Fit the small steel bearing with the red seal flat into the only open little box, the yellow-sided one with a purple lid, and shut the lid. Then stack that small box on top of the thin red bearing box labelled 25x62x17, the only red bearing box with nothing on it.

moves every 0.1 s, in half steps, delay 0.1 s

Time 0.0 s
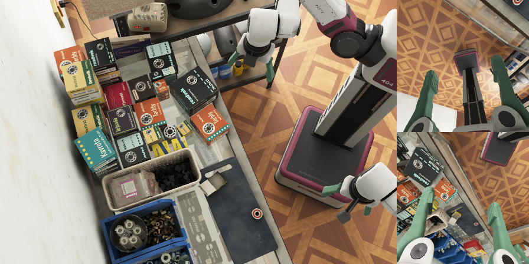C569 R534769398500600500591500458100e557728454 L596788310500600500409500542100e648749336

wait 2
R496502494497500501500
R491504487495500502500
R485506480489500504500
R479508470486500507500
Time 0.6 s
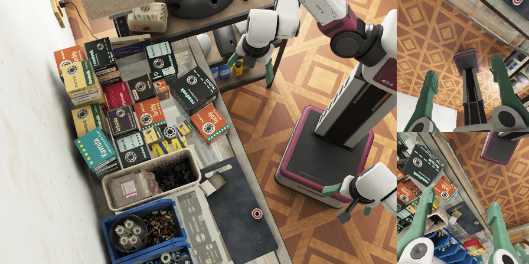C569 R533770397500600498591500458100e558727454 L596788310500600500409500542100e648748336

R473512463481500507500
R469512454479502508500
R462512444473500509500e480526495
R459510436470500512500
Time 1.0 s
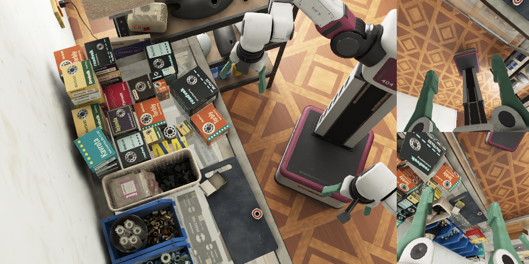C569 R527772389495599485591498458100e554732453 L596788310500600500409500542100e648748336

R456508428465500512500
R455506423461498512500
R454500416456498514500
R453494411453498515500
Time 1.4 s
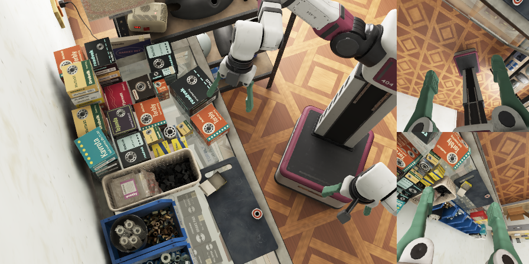C569 R518774374487591460591495459100e548740452 L596788310500600500409500542100e648748336

R457486409450496516500
R463478410446494516500
R469470412441494516500
R477462418439492517500
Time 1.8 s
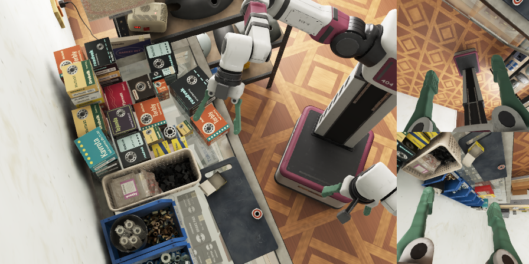C569 R509772355480568430593491465100e541754449 L596788310500600500409500542100e648748336

R489454426437490521500
R501448436435488520500
R515444450432484521500
R527442466432482523500
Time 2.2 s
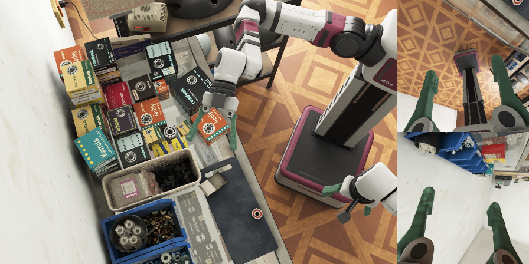C569 R506763339480526406597490477100e538770446 L596788310500600500409500542100e648748336

R544442486431480525500
R560440504432480532500
R575434520438482546500
R585428531449488565500
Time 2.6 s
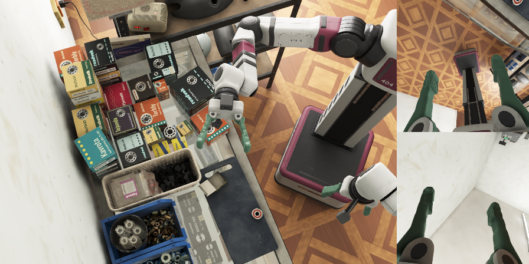C569 R515750335494474404600502493100e538789441 L596788310500600500409500542100e648748336

R593430537459496582500e505514489
R599442534469502594500e498500490
R604464527477504600500
R601492519481504601500
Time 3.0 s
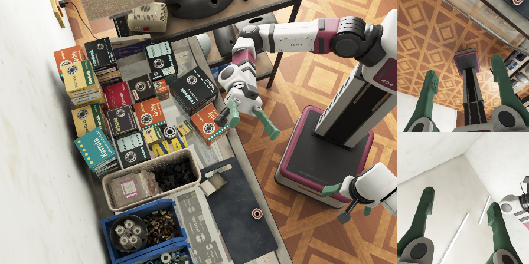C569 R534735341522451416582556489100e539793439 L596788310500600500409500542100e648748336

R593518509483504601500
R578540499489504594500
R559556488490502586500
R542568476491502580500
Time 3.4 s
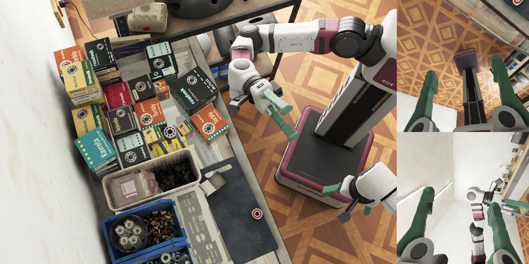C569 R552737344548465419531593478100e538790436 L596788310500600500409500542100e648748336

R529578463495502575500
R516584452501504569500
R505586447505504564500
R497588445508504562500
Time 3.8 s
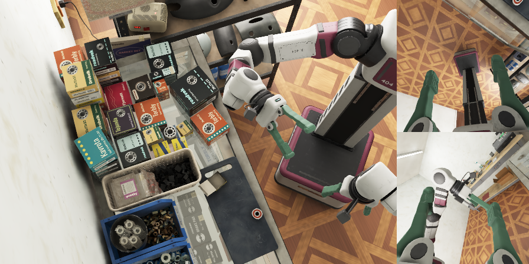C569 R561755336558496419468591473100e539795426 L596788310500600500409500542100e648748336

R490590447515506558500
R483590448519508553500
R479586450521506550500
R476580453522506546500
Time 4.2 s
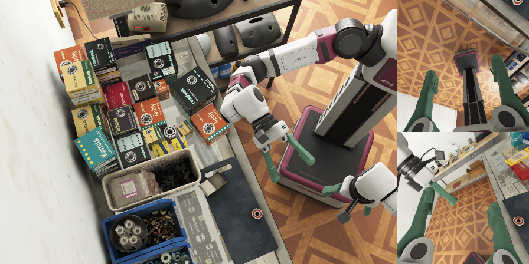C569 R559775323550528418431571482100e541798413 L596788310500600500409500542100e648748336

R473576459524506542500
R472570465526506539500
R473564472527506537500
R475556477528506533500
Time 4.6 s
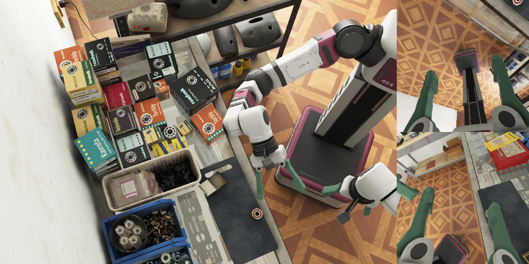C569 R555790315536553423414550494100e545798401 L596788310500600500409500542100e648748336

R477548483528506529500
R479544488526506525500
R480538491525506523500
R483532494524506520500
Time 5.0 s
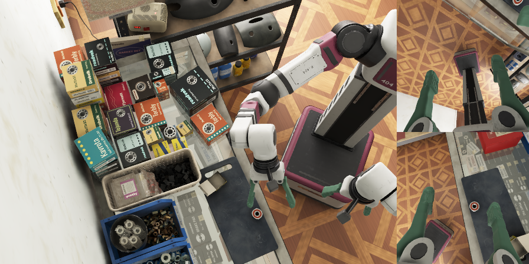C569 R549804310516576437404525507100e548796392 L596788310500600500409500542100e648748336

R486526498522504519500
R488520501519504516500
R490516502516504512500
R493512501515504511500
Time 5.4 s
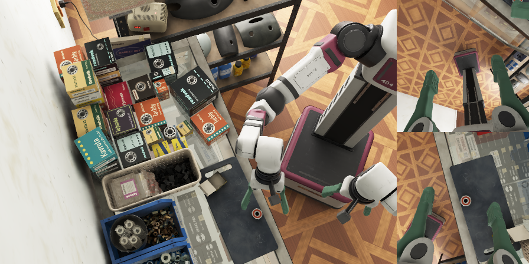C569 R545810309502587451401510513100e552795385 L596788310500600500409500542100e648748336

R495510502513504510500
R496508503510502507500
R498504504507502503500
R499502502505502503500
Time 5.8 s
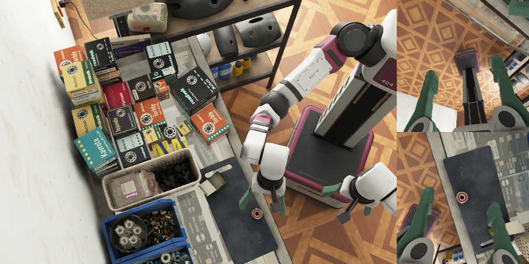C569 R544813309495591460401502516100e554794382 L596788310500600500409500542100e648748336

hold
R500500500
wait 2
R498506499500498500460
R499516497500498500460
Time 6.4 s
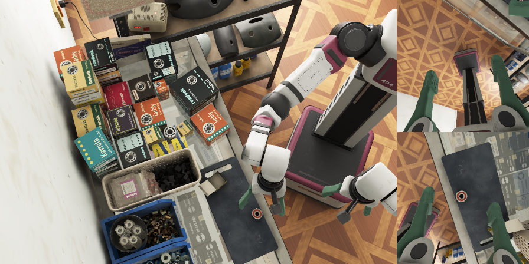C569 R544813309494592462401500517100e555793381 L596788310500600500409500542100e648748336

R500522496500500500460
R498524495
R498524495
R498522495499500502460
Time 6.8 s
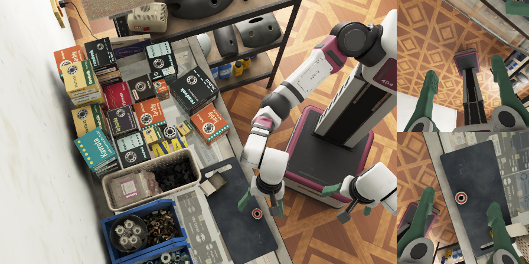C569 R543817308494592462401500516097e555795381 L596788310500600500409500542100e648748336

R498522495499500502460
R500524496500500500463
R500522496
R499518497
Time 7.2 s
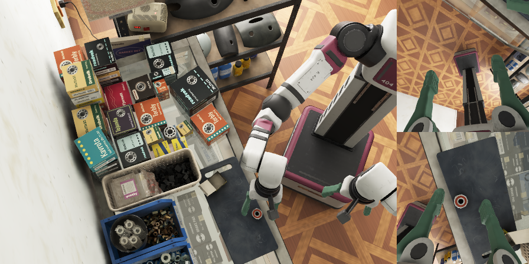C569 R543823307493592462401500516063e556798381 L596788310500600500409500542100e648748336

hold
R500502500
hold
hold
R500508500
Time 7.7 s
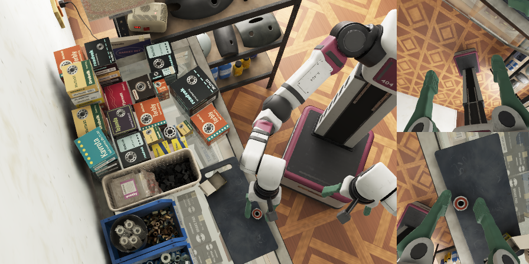C569 R543825307494592462401500516044e557799382 L596788310500600500409500542100e648748336

R500518500
R500522500
R500520500
R500512500
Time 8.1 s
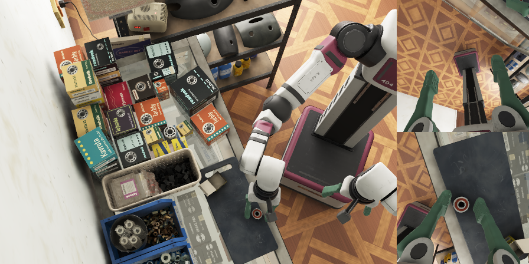C569 R543828307494592462401500516044e557800382 L596788310500600500409500542100e648748336

hold
hold
R502500501498500499483
hold
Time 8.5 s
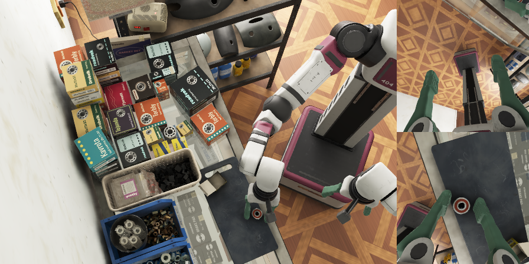C569 R542830307494592462401500516044e558801382 L596788310500600500409500542100e648748336

R500500500500500500500
hold
hold
hold
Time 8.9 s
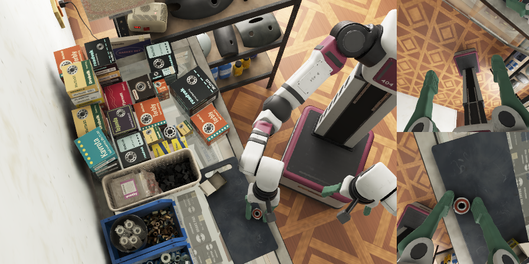C569 R543830307494592461401500516031e557801383 L596788310500600500409500542100e648748336

hold
hold
R500496500500500500495
R500488500
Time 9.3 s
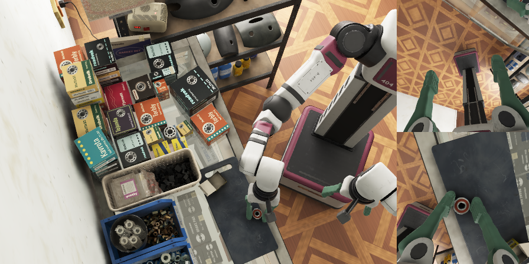C569 R543830306494592461401500516031e557801383 L596788310500600500409500542100e648748336

R499476502
R496458505
R489448510
R469460527500498500500
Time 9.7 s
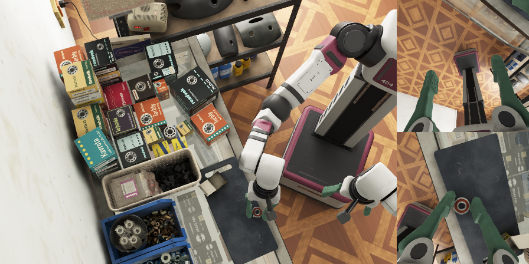C569 R542823307494592461401500516030e556799382 L596788310500600500409500542100e648748336

R451478543
R442492552500496500500
R438498552
R438502552500498500500
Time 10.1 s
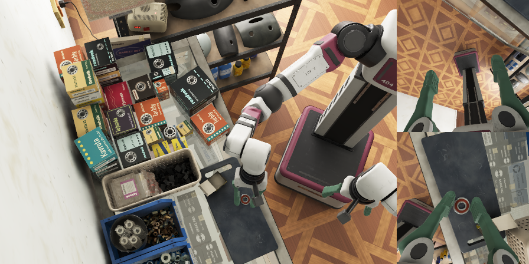C569 R531819317495592461401500514030e550795388 L596788310500600500409500542100e648748336

R440500551500496500500
R443500550
R447498546502498501500
R462500533
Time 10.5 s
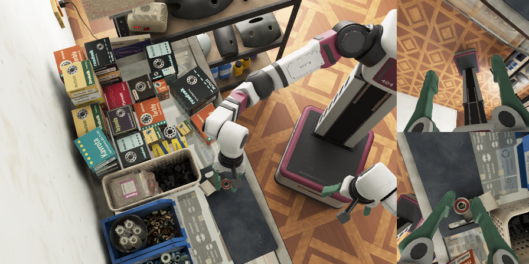C569 R517819328496592461401500512030e544792398 L596788310500600500409500542100e648748336

R477500520
R489500510
hold
hold
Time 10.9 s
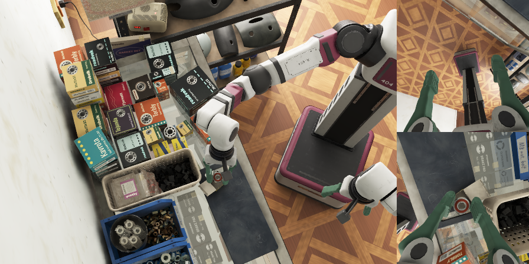C569 R513819332496592461401500511030e542790402 L596788310500600500409500542100e648748336

hold
R502510501
R502520501
R500522500
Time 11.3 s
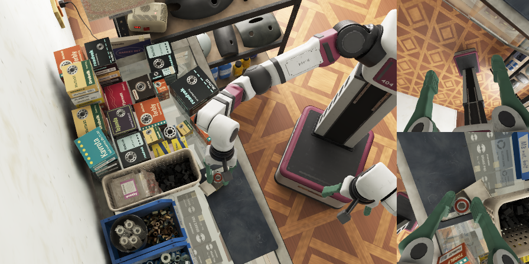C569 R513821332495592462401500511030e542791402 L596788310500600500409500542100e648748336

R500520500
R503518499
R503514499
R500506500
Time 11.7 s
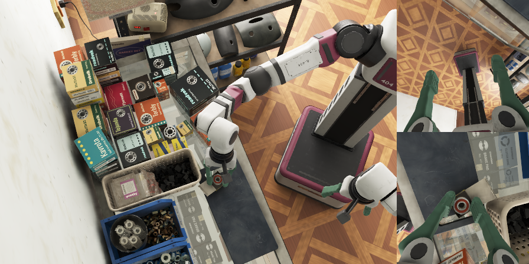C569 R513825332496592462401500511030e542793403 L596788310500600500409500542100e648748336

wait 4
R502500501500500500510
R502500501500500500507
hold
hold
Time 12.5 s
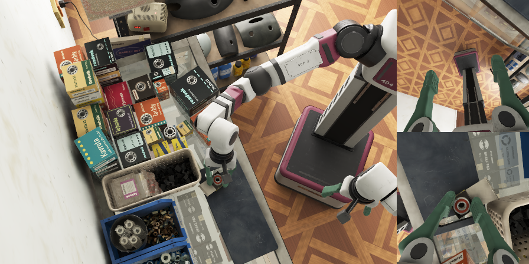C569 R513826332495592462401500511030e542794403 L596788310500600500409500542100e648748336

hold
hold
R500492500
R500480500
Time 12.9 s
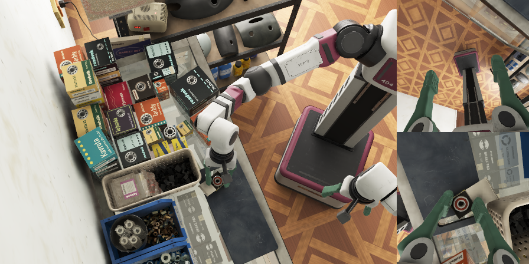C569 R513826332496592461401500511037e542794403 L596788310500600500409500542100e648748336

R500472500502492501500
R502470501505478504500
R502476501509464509500
R502488501513454510500
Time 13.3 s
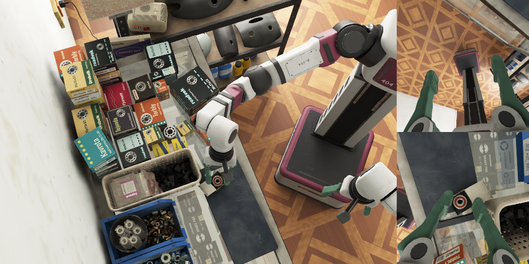C569 R513820332497593463400498504037e542790401 L596788310500600500409500542100e648748336

R502498501515448511519
R499500502516446512500
R495500497516448512539
R487500490514450513500
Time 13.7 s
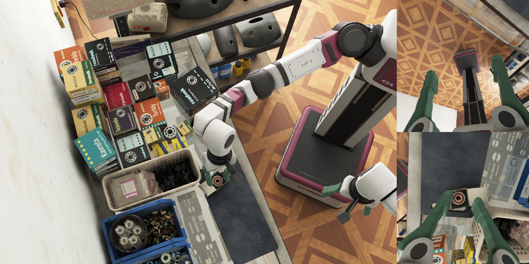C569 R513819332501596473407492465037e543785395 L596788310500600500409500542100e648748336

R484502488511458510540
R487502490508470506540
R492500494505482504540
R496498498503492504534
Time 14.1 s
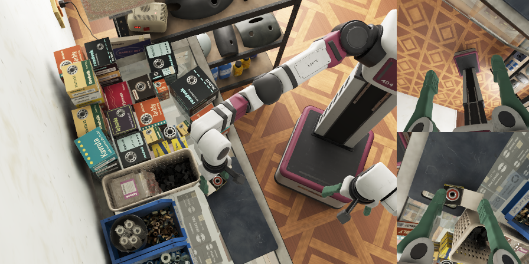C569 R510820330502598481421490439062e546774386 L596788310500600500409500542100e648748336

hold
hold
hold
R497512501
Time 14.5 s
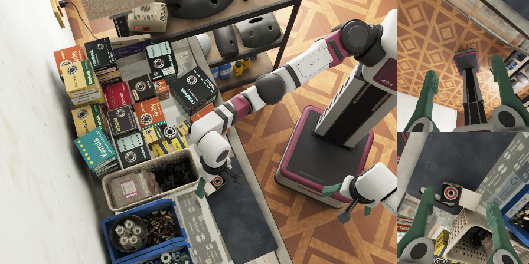C569 R510819330502599483425490434097e547772385 L596788310500600500409500542100e648748336

R497522501
R500532500
R500536500499500502491
R499534502
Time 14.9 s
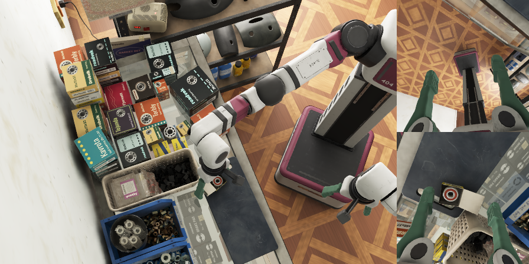C569 R509824330502599483425490434100e547774385 L596788310500600500409500542100e648748336

R499526502500500500485
R500512500
R501500498
R500492500
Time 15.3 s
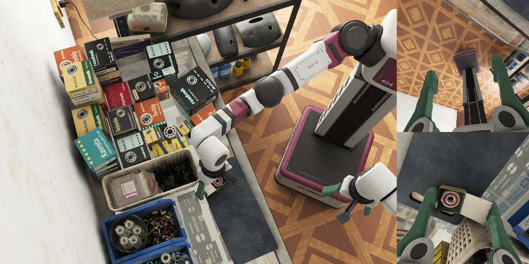C569 R509830330501599483425490434088e547777385 L596788310500600500409500542100e648748336

R501492503
R499492502496502503500
R500492500493502506496
R501494503492500507500
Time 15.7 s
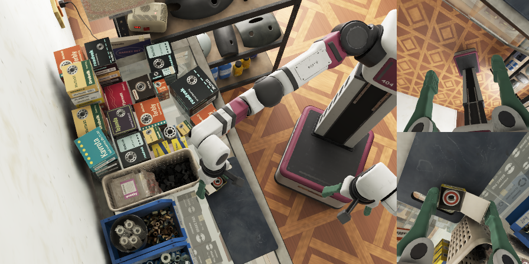C569 R509828330500598482425488435085e546779387 L596788310500600500409500542100e648748336

R505494504494500508500
R504494502494500508500
R504496502495500506490
R504498502496500505487
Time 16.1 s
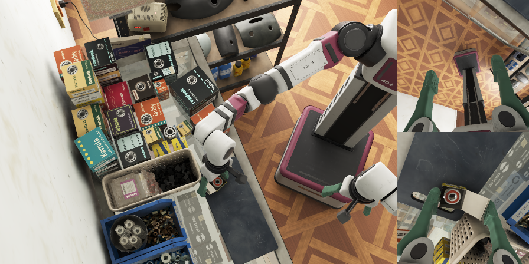C569 R509826331494597477426480436081e545786392 L596788310500600500409500542100e648748336

R505500504496500505490
R506504505496500503490
R505504504496500503486
R506502505
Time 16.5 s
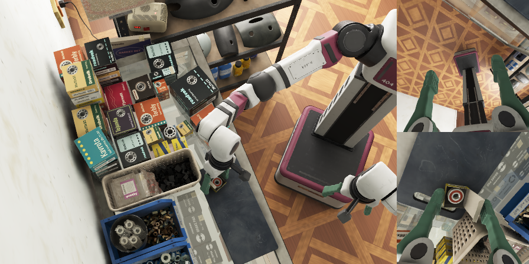C569 R510826331490596474427475437068e544790396 L596788310500600500409500542100e648748336

R508502506
R508500506
R506498505
R503492504
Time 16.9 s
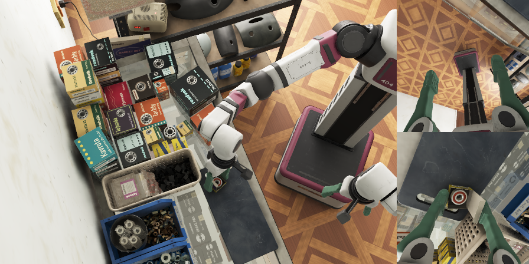C569 R512826333489596472427473437054e544793398 L596788310500600500409500542100e648748336

R501488503
hold
R500496500
hold
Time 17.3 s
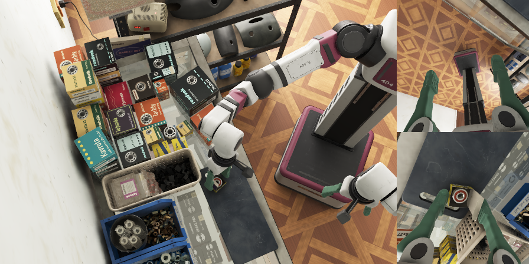C569 R512825333489596472427474437054e543792399 L596788310500600500409500542100e648748336

R502498501
R505484503
R507470503
R513476506501500498500
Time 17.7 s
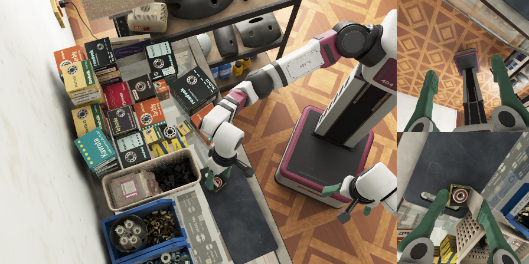C569 R513823333489596472427474437054e543792399 L596788310500600500409500542100e648748336

R519492511504500497500
R519500516504500495500
R517504515505500494500
R517508515506500492500
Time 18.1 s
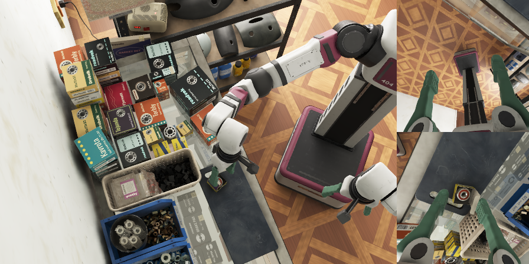C569 R516820336491596474427476436054e543791400 L596788310500600500409500542100e648748336

R520510514506500492500
R518514513506500492500
R516518512508500493500
R513520510508498493500
